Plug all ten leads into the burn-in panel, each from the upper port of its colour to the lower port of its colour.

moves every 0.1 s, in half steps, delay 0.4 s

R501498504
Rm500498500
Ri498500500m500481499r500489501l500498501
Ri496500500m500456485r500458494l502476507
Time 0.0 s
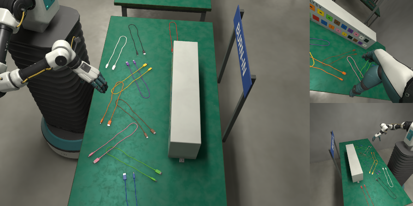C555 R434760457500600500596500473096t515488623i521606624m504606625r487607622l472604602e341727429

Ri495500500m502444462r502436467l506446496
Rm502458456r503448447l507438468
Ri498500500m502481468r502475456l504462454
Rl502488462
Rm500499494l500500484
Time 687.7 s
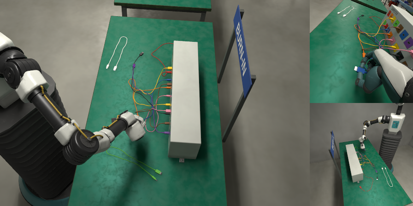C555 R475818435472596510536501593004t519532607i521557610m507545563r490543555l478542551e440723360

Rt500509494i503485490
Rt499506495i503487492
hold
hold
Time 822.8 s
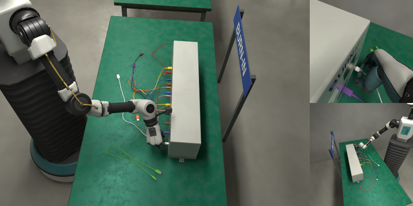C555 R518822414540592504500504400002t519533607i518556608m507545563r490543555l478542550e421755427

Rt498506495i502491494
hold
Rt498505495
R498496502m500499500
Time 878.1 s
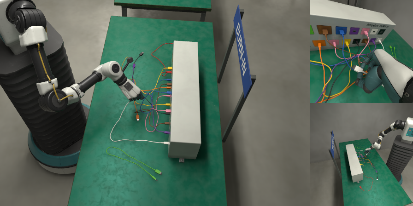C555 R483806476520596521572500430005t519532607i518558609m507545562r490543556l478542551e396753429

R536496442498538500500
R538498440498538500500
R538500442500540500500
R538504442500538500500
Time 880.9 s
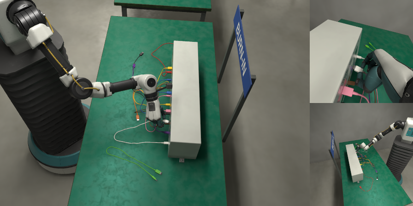C555 R517806436544589496485503401005t519532607i518558609m507545562r490543556l478542551e421753447

hold
R496496503
hold
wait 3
R498496502502492500500
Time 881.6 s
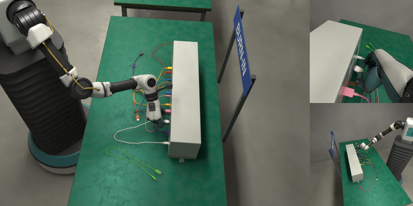C555 R518805436545589496485503401005t519532607i518558609m507545562r490543556l478542551e421753447

R498496500504482499500t498503497
R498496498506478499500
R498496500506480499500
R498496502504488499500
hold
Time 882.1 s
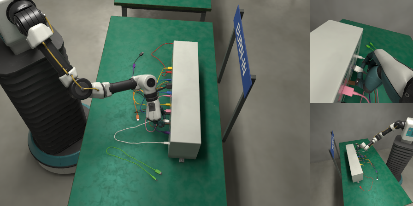C555 R518805436545589497486504401005t519532607i518558609m507545562r490543556l478542551e420753446

R500496502500498500500
hold
hold
R498496500
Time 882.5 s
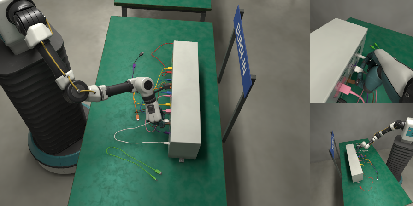C555 R518805436545589506499507400005t518532607i518558609m507545562r490543556l478542551e418749438

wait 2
R498496500500502500500
R498496498502504500500
R500496498
R500496498502504500500
hold
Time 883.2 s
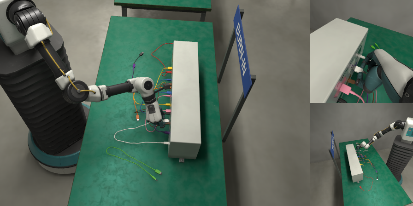C555 R518805436545589506500507400005t518532607i518558609m507545562r490543556l478542551e418749438

hold
hold
hold
R501496504
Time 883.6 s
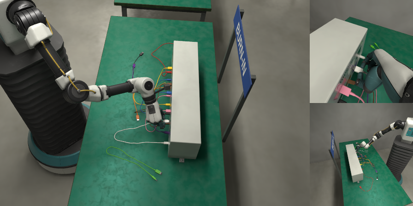C555 R518805436545589506498508400005t517532607i518558609m507545562r490543556l478542551e418748438

R501496504502500500500
R501496504506500499500
R502496502506500499500
R502496500498500498500
R500496502490500499500
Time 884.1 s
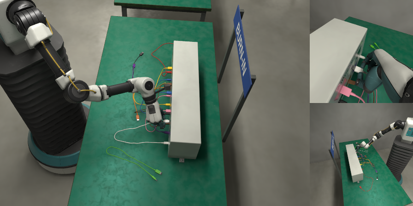C555 R518805436546589506497509400005t517532607i518558609m507545562r490543556l478542551e419748438

R501498504494500501500
R503498504502500500500
R502496502504500499500
Rt500503497i502489493
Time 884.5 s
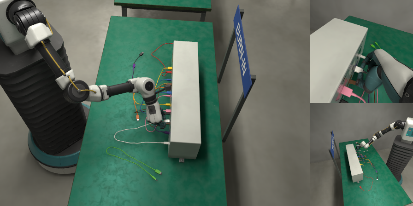C555 R519805436546588507497509400005t517532607i518558609m507545562r490543556l478542551e419748438

Rt501505496i503487492
Rt501507496i503486491
R500496502t501509495i503485490
Rt501510494i503484489
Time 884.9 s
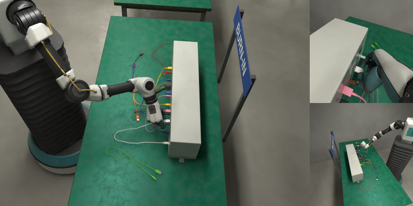C555 R519805436546589507497509400005t517532607i518558609m507545562r490543556l478542551e419749439

Rt501511493i503482488
Rt501512492
Ri503482487
hold
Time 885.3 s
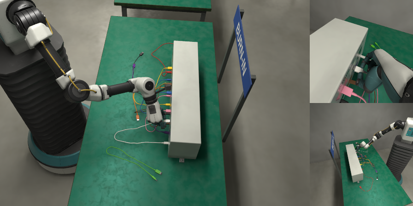C555 R519805436546589507497509400005t517532607i519558609m507545562r490543556l478542551e419749439

hold
hold
hold
hold
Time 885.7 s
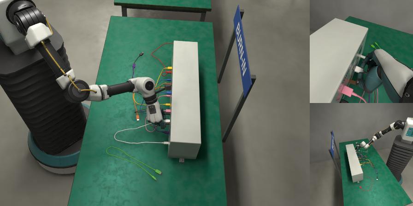C555 R519805436546589507497509400005t517532607i518558609m507545562r490543556l478542551e419749439

R500496502499500504500
R502494502497502509500
R502492502494502511500
R503492504492502511500
R505492503500500512500
R505492503506500511500
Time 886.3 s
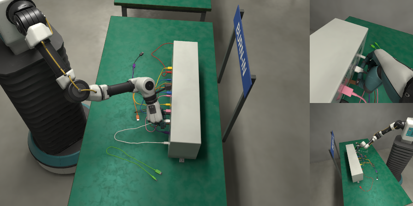C555 R519805436545589507497509400005t517532607i518558609m507545562r490543556l478542551e419749439

R504492501503500510500
R505492503497502509500
R507494503497502507500
R507494503500500502500
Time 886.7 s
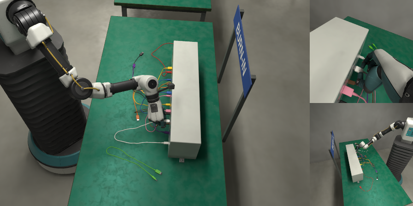C555 R519805436539592503495505400005t517532607i518558609m507545562r490543556l478542551e422750444

hold
hold
hold
R505496503507500495500t503512492i504482488
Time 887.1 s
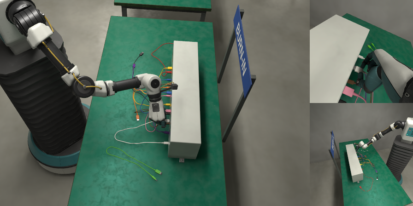C555 R519804436532595504494506400005t517532607i518558609m507545562r490543556l478542551e425750447

R505496503511498492500
R506494501504494497500
R506494501492492503500
R509492503483496509500
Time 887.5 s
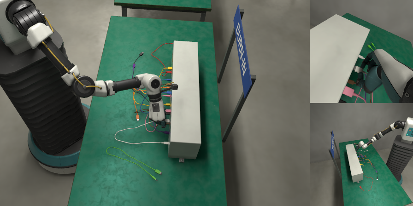C555 R519804436532595505494507400005t517532607i518558609m507545562r490543556l478542551e425749446

R509492507481504511500
R507494509495510505500
R505498507507512495500
R504498501514506488500
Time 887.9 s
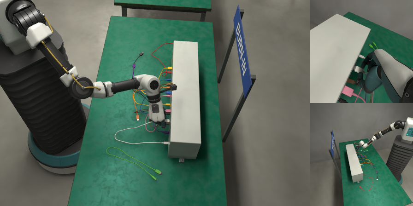C555 R519804436534594507497509400005t517532607i518558609m507545562r490543556l478542551e424748444

R504498499514498488500
R504496499505494495500
R504496501494494503500
hold
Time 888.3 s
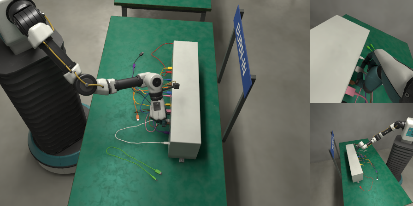C555 R519804436531595501492504400005t518532607i518558609m507545562r490543556l478542551e426750449

hold
hold
R504494499505498503500t501514490i504481487
R506492499507496505500t501515490
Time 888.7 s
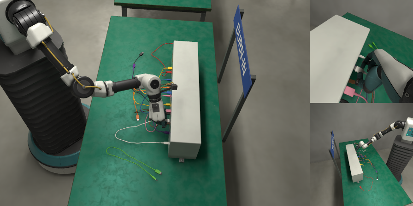C555 R519804436535593506494509401005t518532607i518558609m507545562r490543556l478542551e424749446

R506494499500496500500
R506496501491496495500
R507496505489502496500
R507494507492508499500
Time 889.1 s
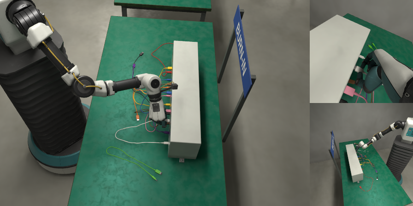C555 R519804436533594506495508400005t518532607i518558609m507545562r490543556l478542551e425749446

R509494507503504504500
R509492503511498506500
R506494501508496501500
R504496501499498494500
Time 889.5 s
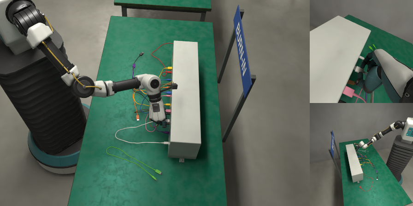C555 R519804436533594503496504400005t518532607i519558609m507545562r490543556l478542551e424750447

hold
hold
R507496503
hold
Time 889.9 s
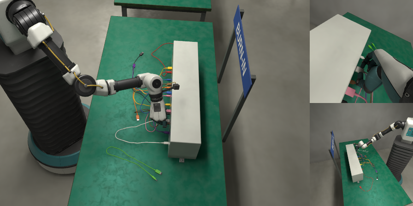C555 R520804436531595506495507400005t517532607i519558609m507545562r490543556l478542551e426749447

hold
R503496504
R501496504t502512494i503484490
R500496502t501504498i501494497
Rt500499500i500501500
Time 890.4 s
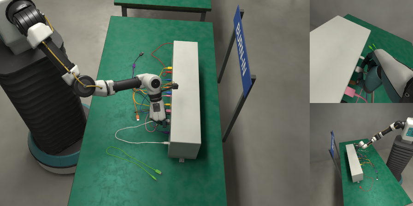C555 R520804436533594504495506400005t517532607i519558609m507545562r490543556l478542551e425750447

Rt500496501i500503500
Rt500494501i500505500
Rt500493500i499508499m500499505r500498503l500498504
Rt500498499i499506499m500499506r500499503l500499503
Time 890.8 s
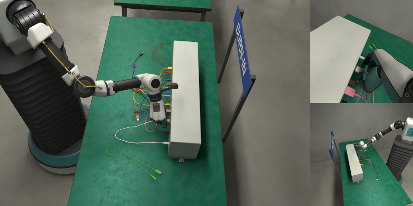C555 R520804436533594504496506400005t517532607i518558609m507545562r490543556l478542551e425750446

Rt500501499i499503499m500500506r500498506l501498506
R494496503m500500506r500499504l501500503
R488498502496500501500i500499500m500500506l500500503
R484500500492500503500r500500502l500500502
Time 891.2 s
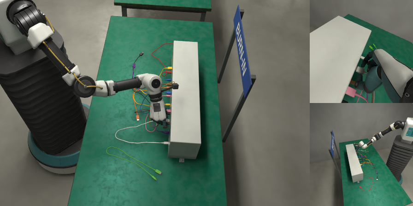C555 R520804436533594504496506400014t517525608i518565609m507544565r490542558l478541553e425749446

R480500503490500503500r500500502
R482498503492500503500r500500502
R488498502r500500502l501500501
hold
